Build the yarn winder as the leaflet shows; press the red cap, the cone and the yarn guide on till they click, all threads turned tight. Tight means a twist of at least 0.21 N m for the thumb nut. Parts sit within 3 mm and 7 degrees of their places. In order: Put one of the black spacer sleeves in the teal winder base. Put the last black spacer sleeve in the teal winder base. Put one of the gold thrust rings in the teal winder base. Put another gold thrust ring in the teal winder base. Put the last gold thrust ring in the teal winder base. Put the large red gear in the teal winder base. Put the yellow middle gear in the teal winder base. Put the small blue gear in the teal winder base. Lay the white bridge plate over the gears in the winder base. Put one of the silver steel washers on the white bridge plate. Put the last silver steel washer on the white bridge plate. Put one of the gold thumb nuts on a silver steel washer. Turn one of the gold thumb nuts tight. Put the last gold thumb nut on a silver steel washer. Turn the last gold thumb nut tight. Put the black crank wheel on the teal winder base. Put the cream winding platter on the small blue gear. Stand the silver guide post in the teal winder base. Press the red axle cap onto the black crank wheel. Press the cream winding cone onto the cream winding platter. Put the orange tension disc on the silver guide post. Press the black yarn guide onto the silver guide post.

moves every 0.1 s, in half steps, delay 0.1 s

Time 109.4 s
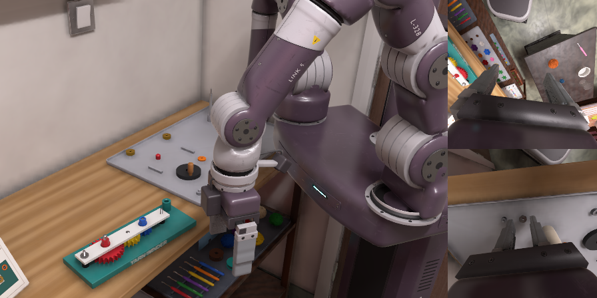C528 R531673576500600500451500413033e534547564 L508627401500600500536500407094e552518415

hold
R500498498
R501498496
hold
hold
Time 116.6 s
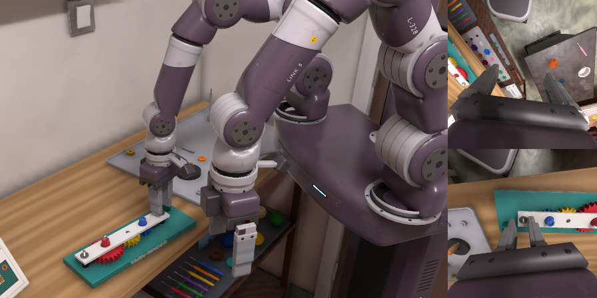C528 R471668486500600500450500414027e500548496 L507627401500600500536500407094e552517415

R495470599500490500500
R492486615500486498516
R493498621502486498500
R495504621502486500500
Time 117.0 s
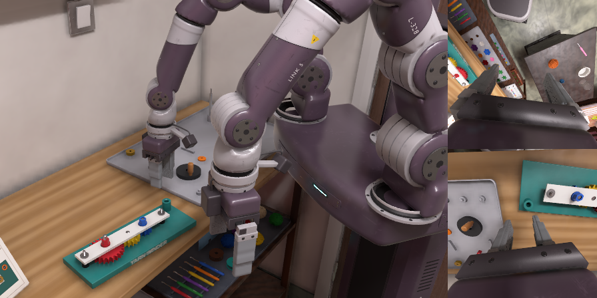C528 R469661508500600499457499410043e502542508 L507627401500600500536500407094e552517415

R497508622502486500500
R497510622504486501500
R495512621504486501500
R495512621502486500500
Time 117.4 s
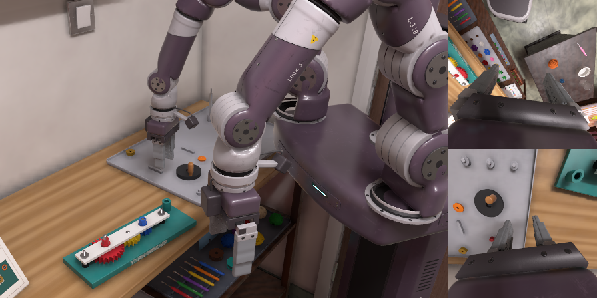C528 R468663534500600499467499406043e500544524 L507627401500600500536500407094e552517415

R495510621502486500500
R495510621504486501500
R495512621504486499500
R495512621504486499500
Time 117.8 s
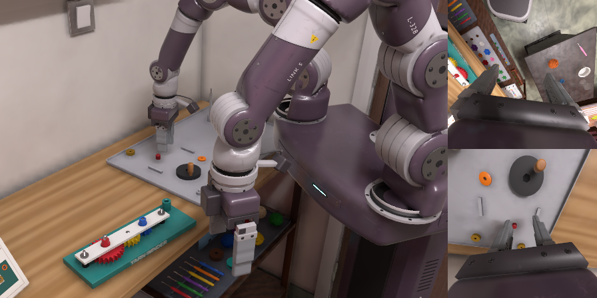C528 R466666560500600499477499403043e500550540 L507627401500600500536500407094e552517415

R495512621502486500500
R495516619502486500500
R495520611504488501500
R495524599504490501500
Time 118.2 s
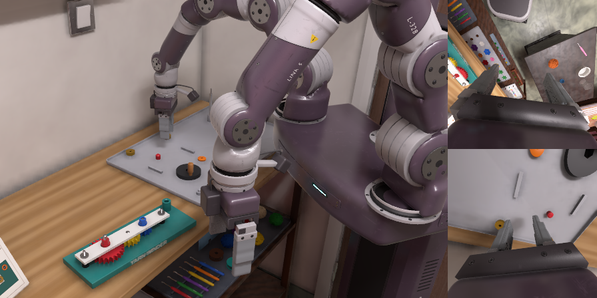C528 R464669586500600499487499401043e500559555 L507627401500600500536500407094e551517415

R499524569502492500500
R501522539
R501512516
hold
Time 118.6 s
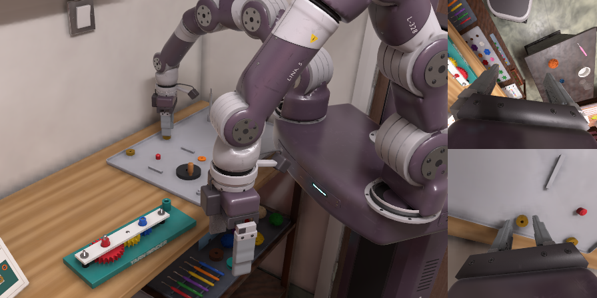C528 R464674599501600499492499400043e500570563 L507627401500600500536500407094e551517415

hold
hold
hold
hold
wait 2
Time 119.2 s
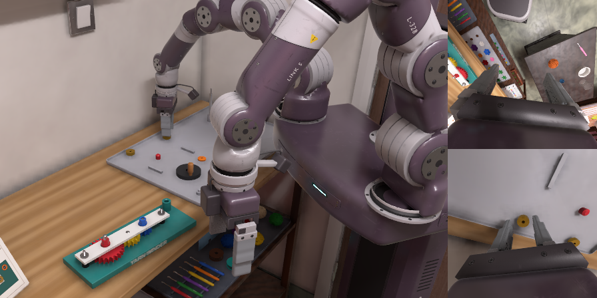C528 R464675599500600500492500400043e500570563 L507627401500600500536500407094e551517415

hold
R500512498
R498524498
R498522498
R500512498502500502500
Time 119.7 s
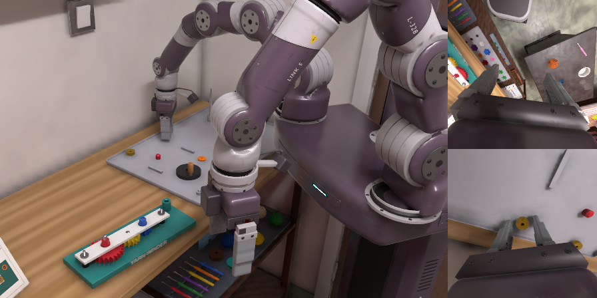C528 R463678599501600500492500400043e499573564 L507627401500600500536500407094e551517415

R502504498
R502500498
hold
R500498500500500500472
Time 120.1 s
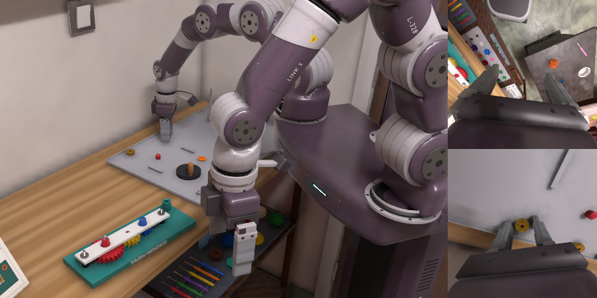C528 R463680599500600500492500400043e499574564 L507627401500600500536500407094e551517415

hold
R502496498
hold
hold
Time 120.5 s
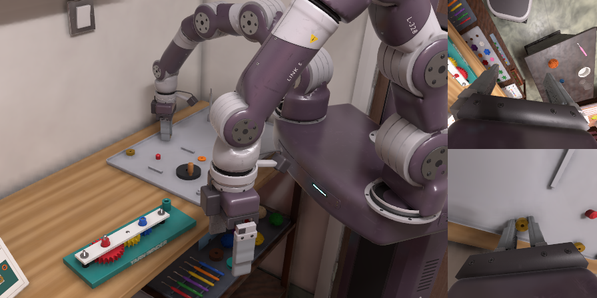C528 R463680599500600500492500400027e499574564 L507627401500600500536500407094e551517415

hold
R502480492
R498462477500496500500
R493456444500482500500
R487462412500464500500
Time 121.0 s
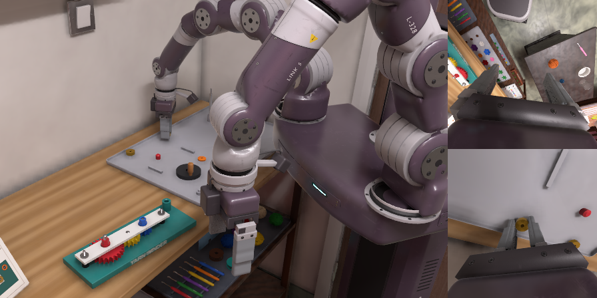C528 R463676597500600500493500400027e499570562 L507627401500600500536500407094e551517415

R482468393498452500500
R482476384498446500500
R480480382498444500500
R480484382498444500500
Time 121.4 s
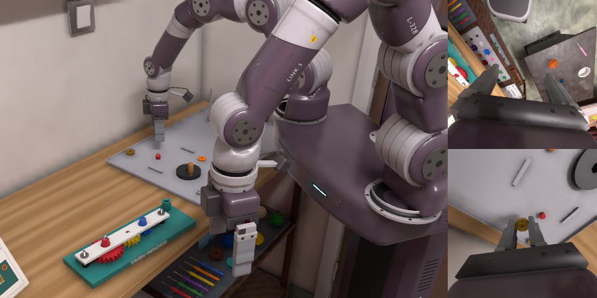C528 R459670579499600501520501402027e496559550 L507627401500600500536500407094e551517415

R480486382498444500500
R480486380498444500500
R480486380498444500500
R480486382498444500500e495492430 Le500500498
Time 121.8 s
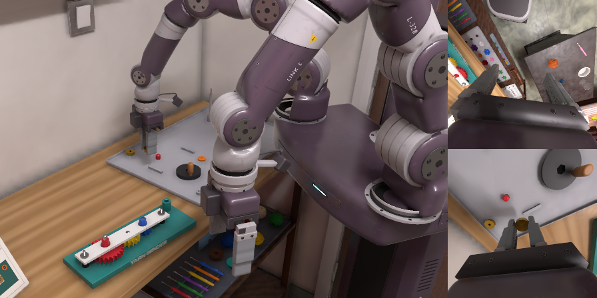C528 R454667553500600501559501419027e493554535 L507627401500600500536500407094e551517415

R482486380498442500500
R480486380498442500500
R480486382498444500500
R480486382498444500500
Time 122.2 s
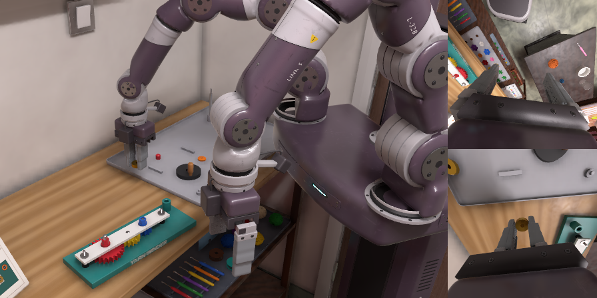C528 R449664524500600501589500455027e492552519 L507627401500600500536500407094e552517415

R480486380498444500500
R479486380498444500500
R480486382498444502500
R480486382498444502500
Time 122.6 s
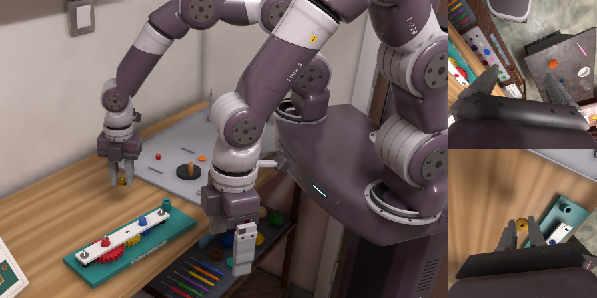C528 R445661499501600501600499495027e490552504 L507627401500600500536500407094e552517415

R480488382498442500500
R478490382498442500500
R479492380498444502500
R480498382498446502500
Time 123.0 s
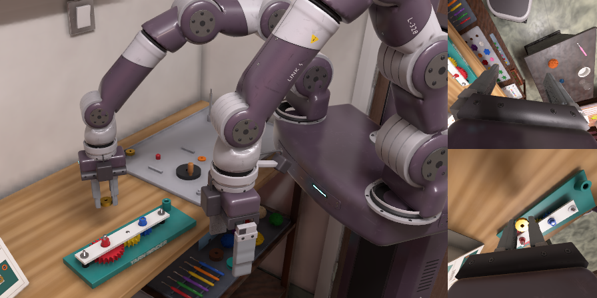C528 R440659473500600501593499537027e489556491 L507627401500600500536500407094e552517415

R482508391498450500500
R484520403498458500500
R488528435498474502500e485546460 Le498502500
R494528466e488528479
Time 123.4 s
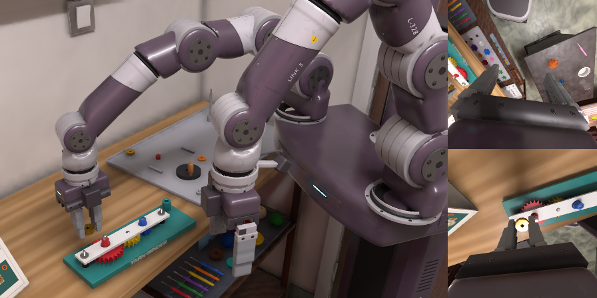C528 R436660450501600501573499568027e487567478 L507627401500600500536500407094e552517415

R498516489e496516491
R500504498e498508498
Re500502498
Le500504500
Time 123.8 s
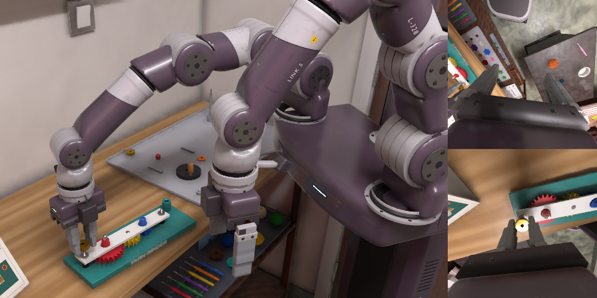C528 R435664445500600500570500571027e486571475 L507627401500600500536500407094e552517415

hold
R502498502
hold
hold
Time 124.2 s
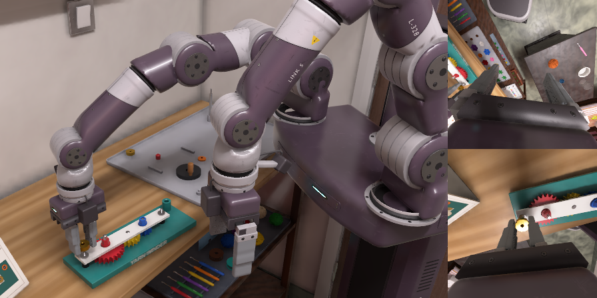C528 R435664445500600500570500571027e486571475 L507627401500600500536500407094e552517415

R502500502
R502504502
R502508502
R502510500
R502510500
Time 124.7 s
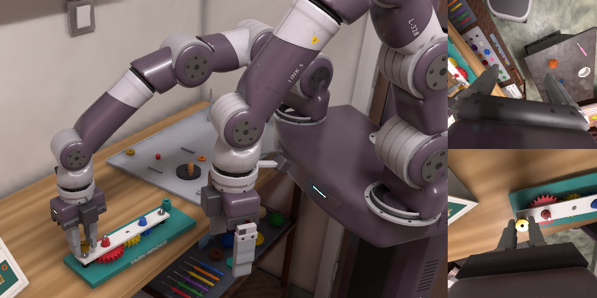C528 R435666446500600500570500571027e486572475 L507627401500600500536500407094e552517415

R502510500
R502508502
hold
hold
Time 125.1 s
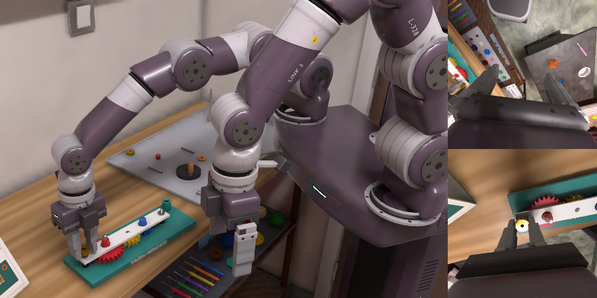C528 R435668446500600500570500571027e486574475 L507627401500600500536500407094e552517415

R502500500500548500500
R502498500500596500500
R502498500500612500500
R502498500500612500500
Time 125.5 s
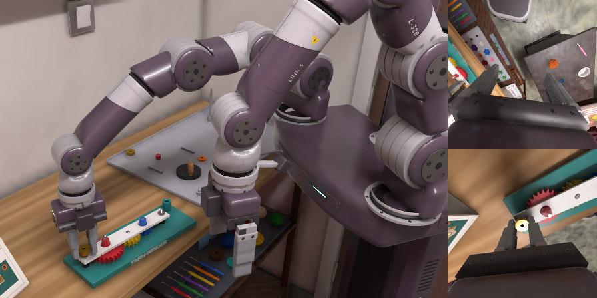C528 R435668446500600500591500542027e486574475 L507627401500600500536500407094e552517415

R502498500500614500500
R502498500500614500500
R502498500500614500500
R502498500500614500500
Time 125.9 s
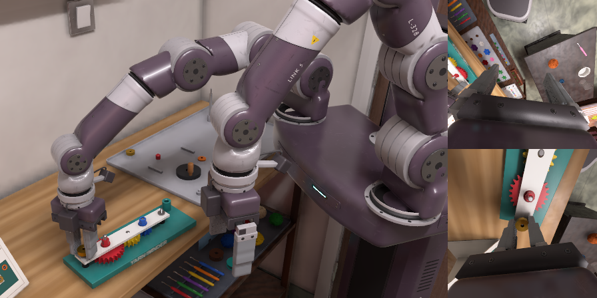C528 R435668446500600500591500459027e485574475 L507627401500600500536500407094e552517415

R502498500500614500500
R502498500500612500500
R502498500500612500500
R502498500500614500500
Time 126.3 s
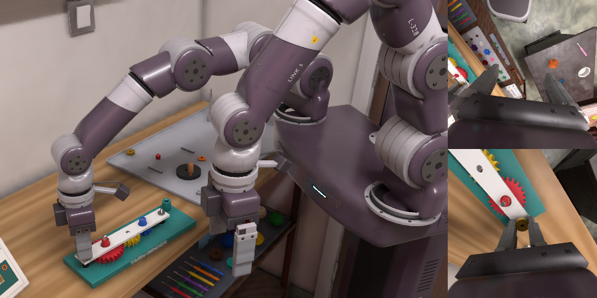C528 R435668446500600500529500404027e485574475 L507627401500600500536500407094e552517415

R502498500500614500500
R502498500500614500500
R502498500500614500500
R502498500500614500500
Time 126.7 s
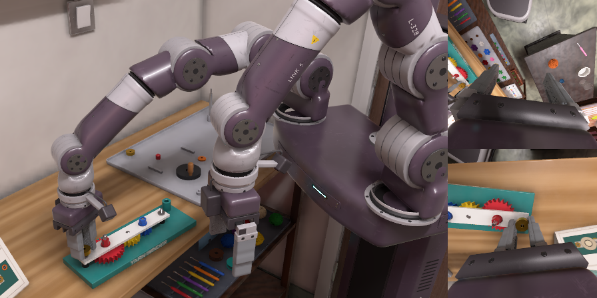C528 R435668446500600500446500416027e485573475 L507627401500600500536500407094e552517415

R502498500500614500500
R502498500500614500500
R502498500500614500500
R502498500500612500500
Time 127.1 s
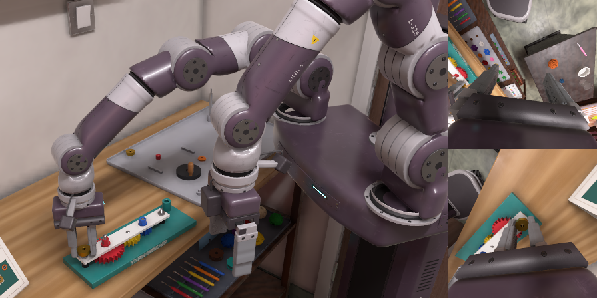C528 R435668446500600500401500486027e485573475 L507627401500600500536500407094e552517415

R502498500500612500500
R502498500500606500500
R502498500500566500500
R502498500500524500500
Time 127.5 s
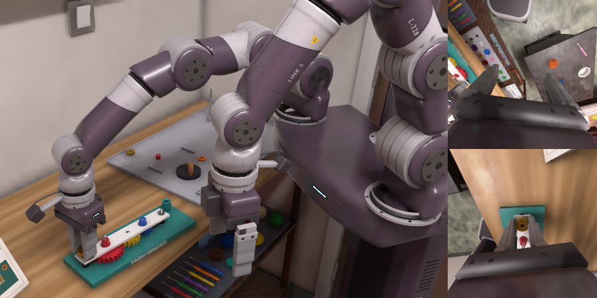C528 R435668446500600500423500564027e485573475 L507627401500600500536500407094e552517415

hold
hold
R502498500500450500510
R500498500500402500500
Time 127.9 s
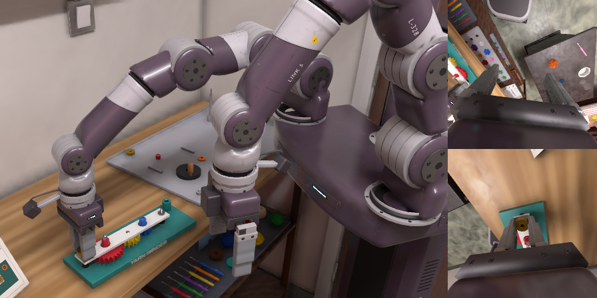C528 R435668446500600500431500572027e485573475 L507627401500600500536500407094e552517415

R502498500500386500500
R502498500500384500500
R502498500500384500500
R502498502500384500500
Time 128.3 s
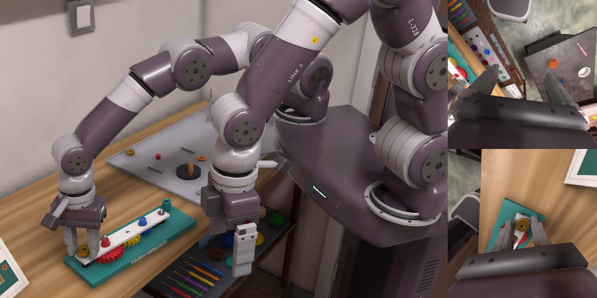C528 R435668445500600500400500500037e485573475 L507627401500600500536500407094e552517415

R502498502500384500500
R502498502500384498500
R502498500500384498500
R502498500500386500500
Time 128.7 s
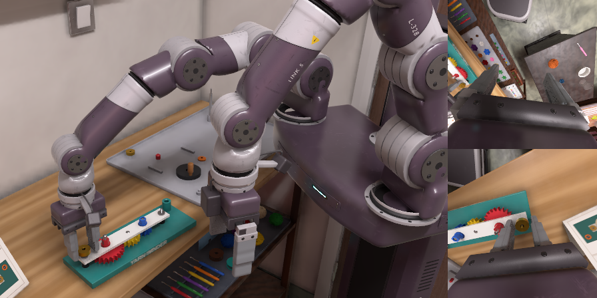C528 R435668446500600500436500423037e485573475 L507627401500600500536500407094e552517415

R502498500500386500500
R502498500500384500500
R502498502500384500500
R502498502500384500500
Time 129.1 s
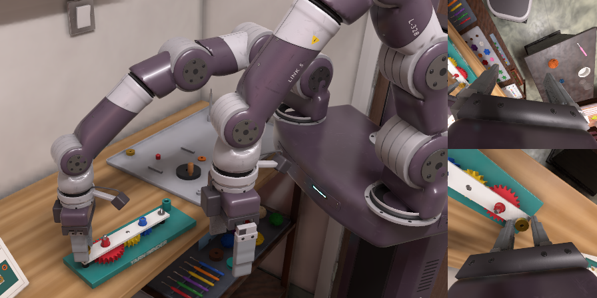C528 R435668445500600500518500402037e485573475 L507627401500600500536500407094e552517415

R502498500500384500500
R502498500500384500500
R502498502500384500500
R502498502500384500500
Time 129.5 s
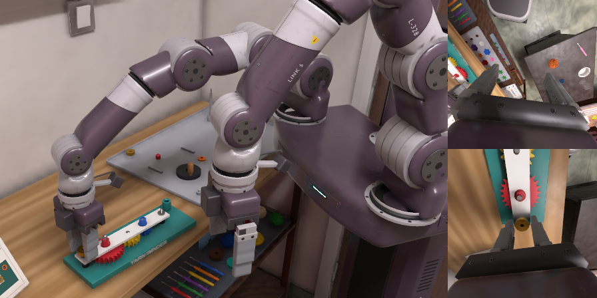C528 R435668445500600500587500451037e485573475 L507627401500600500536500407094e552517415

R502498500500386500500
R502498500500386500500
R502498500500384500500
R502498502500384500500
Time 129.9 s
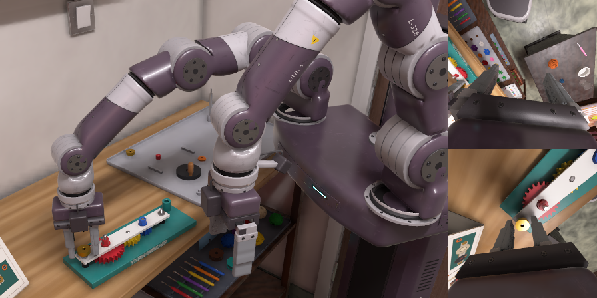C528 R435668445500600500594500535037e485573475 L507627401500600500536500407094e552517415

R502498502500384500500
R502498500500384500500
R502498500500384500500
R502498500500400500463
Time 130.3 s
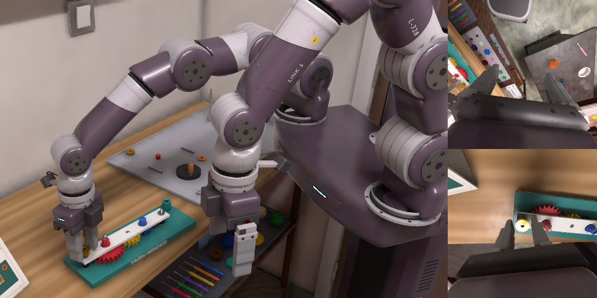C528 R435668446500600500542500591037e485573474 L507627401500600500536500407094e552517415

R502498502500482502500
R502498500498570502500
R502498500498610500500
R502498500500616500500
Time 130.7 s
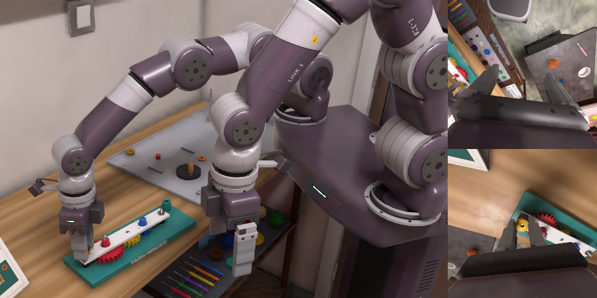C528 R435668446500600500517500599027e485573475 L507627401500600500536500407094e552517415

R502498500500616500500
R502498500500616500500
R502498500500616500500
R502498500500616500500
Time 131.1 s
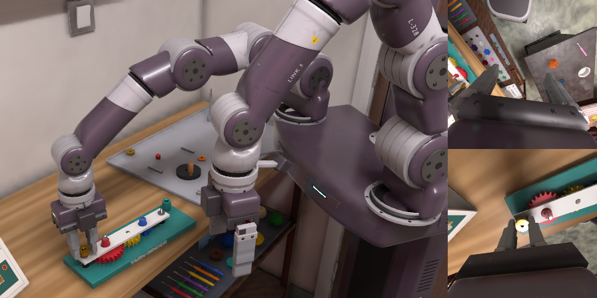C528 R435668446500600500581500559027e485573475 L507627401500600500536500407094e552517415

R502498500500616500500
R502498500500616502500
R502498500500616502500
R502498500500616500500
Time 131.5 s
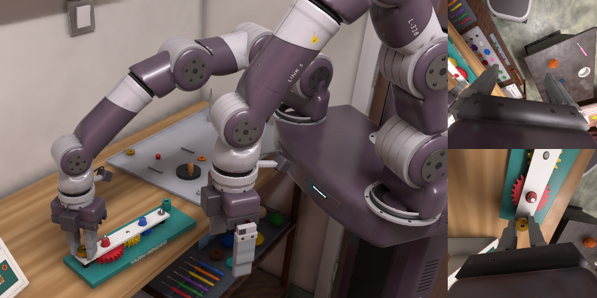C528 R435668446500600500594500465027e485573475 L507627401500600500536500407094e552517415

R502498500500616500500
R502498500500614500500
R502498500500614500500
R502498500500616500500
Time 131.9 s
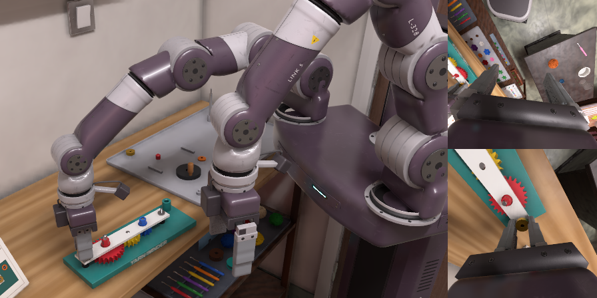C528 R435668446500600500534500406027e485573475 L507627401500600500536500407094e552517415

R502498500500616500500
R502498500500616500500
R502498500500616500500
R502498500500616500500
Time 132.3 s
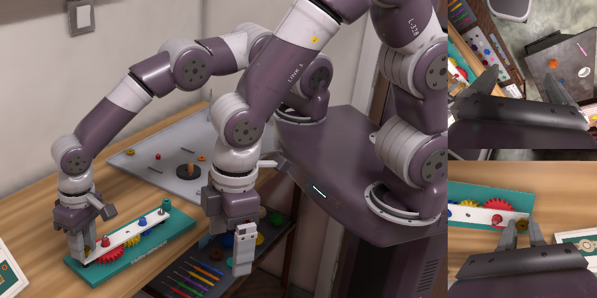C528 R435668446500600500449500414027e485573475 L507627401500600500536500407094e552517415

R502498500502616500500
R502498500502616500500
R502498500500616502500
R502498500500616502500
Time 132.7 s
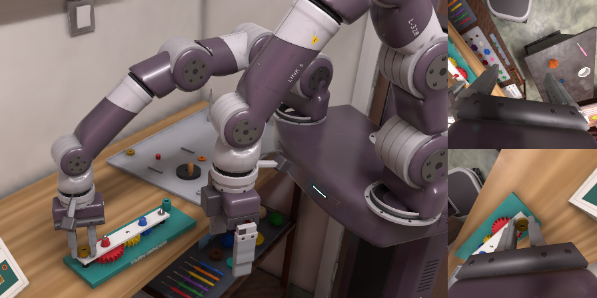C528 R435668446500600500401500484027e485573474 L507627401500600500536500407094e552517415

R502498500500616500500
R502498500500608502500
R502498500500566502500
R502498500500522500500
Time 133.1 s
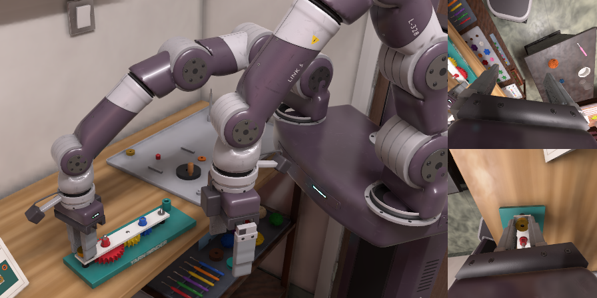C528 R435668446500600500423500564027e485573475 L507627401500600500536500407094e552517415

R502498500500504500500
hold
hold
R502498500500450500510
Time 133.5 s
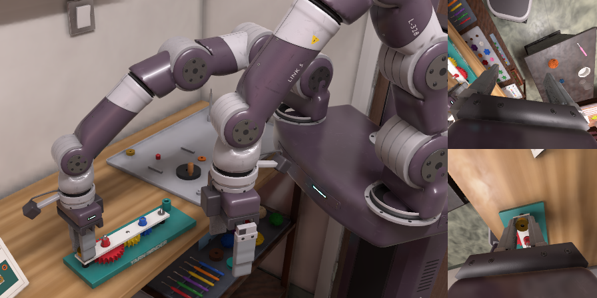C528 R435668446500600500430500572027e485573475 L507627401500600500536500407094e552517415

R502498500500402500500
R502498500500386500500
R502498500500384500500
R502498502500384500500
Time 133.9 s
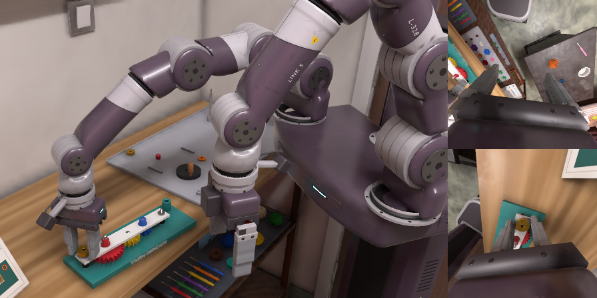C528 R435668445500600500401500511037e485573474 L507627401500600500536500407094e552517415

R502498502500384500500
R502498502500384500500
R502498500500384500500
R502498500500386498500
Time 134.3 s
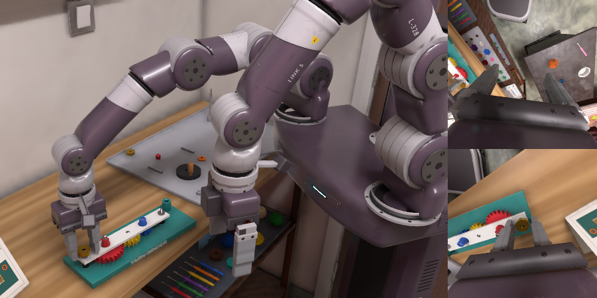C528 R435668446499600500428500431037e485573474 L507627401500600500536500407094e552517415

R502498500500386498500
R502500502500384500500
R502498502500384500500
R502498502500384500500
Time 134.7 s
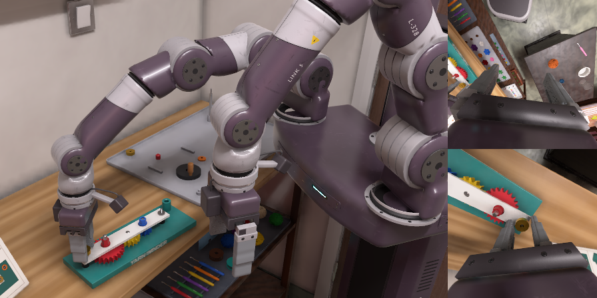C528 R435668446500600500507500400037e485573474 L507627401500600500536500407094e552517415

R502498500500384500500
R502498500500384500500
R502498500500384500500
R502498502500384500500
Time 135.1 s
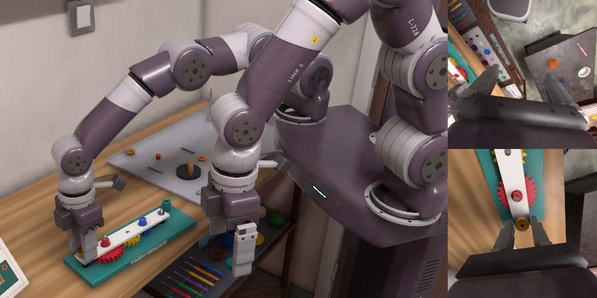C528 R435668445500600500581500442037e485573475 L507627401500600500536500407094e552517415

R502498502500386500500
R502498500500386500500
R502498500500384500500
R502498500500384500500
